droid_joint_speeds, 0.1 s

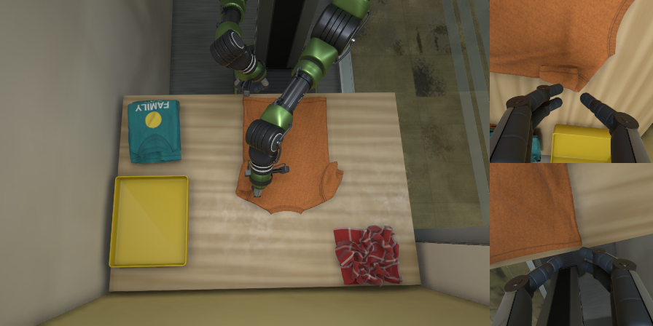R joints 3 -12 129 42 -108 111, 372 -169 113, 0 0 -100, -13 -99 1, 24, tips 0 -21 145, 12 20 146, -12 20 146. L joints -34 50 43 -22 -58 -135, 695 -163 129, 0 -10 -99, 100 5 0, 25, tips 0 22 146, 12 -21 147, -12 -21 147. Torso joints 628. Base. Camera 859 -205 1093, -22 1 -97, 1 100 1

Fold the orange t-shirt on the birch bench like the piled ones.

[0.01, -0.01, -0.01, 0.00, 0.00, -0.02, 0.81, 0.000, 0.000, 0.000, 0.000, 0.000, 0.000, 0.000, 0.000, 0.000, 0.01, -0.02, 0.02, 0.00, 0.00, -0.01, 0.80, 0.000, 0.000, 0.000, 0.000, 0.000, 0.000, 0.000, 0.000, 0.000, -0.090, 0.000, 0.000, 0.00]
